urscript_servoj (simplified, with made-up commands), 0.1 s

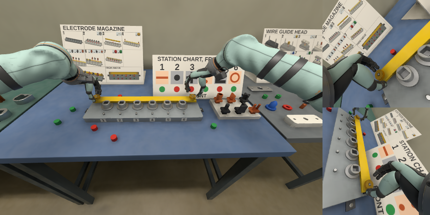R joints 110 64 -68 77 121 -74 16, 699 -165 75, -1 1 -100, 72 69 0, 38, tips 12 14 105, 18 64 105, 4 64 105. L joints 111 72 -75 88 98 -78 68, 705 243 55, 0 0 -100, -100 2 0, 38, tips 13 -14 104, 17 -64 106, 4 -65 105. Torso joints 72. Base. Head -3 18. Camera 295 -4 340, 76 -5 -65, -5 -100 2
right: servoj([1.9169, 1.1136, -1.1872, 1.3478, 2.1145, -1.2951, 0.2713])
right: rq_move(136)
right: set_thumb([0.012, 0.014, 0.105])
right: set_index([0.018, 0.064, 0.105])
right: set_middle([0.004, 0.064, 0.105])
left: servoj([1.9401, 1.2481, -1.3168, 1.5402, 1.7071, -1.3679, 1.1897])
left: rq_move(134)
left: set_thumb([0.013, -0.014, 0.104])
left: set_index([0.017, -0.064, 0.106])
left: set_middle([0.004, -0.065, 0.105])
set_torso([0.072])
set_base([0.000, 0.000, 0.0000])
set_head([-0.0520, 0.3136])

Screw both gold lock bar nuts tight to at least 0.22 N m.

right: servoj([1.8759, 1.0551, -1.0992, 1.2098, 2.2940, -1.4240, -0.0538])
right: set_index([0.018, 0.065, 0.106])
left: servoj([2.0023, 1.2079, -1.3885, 1.5510, 1.6763, -1.5252, 1.5573])
left: rq_move(140)
left: set_thumb([0.012, -0.015, 0.104])
left: set_middle([0.004, -0.064, 0.105])
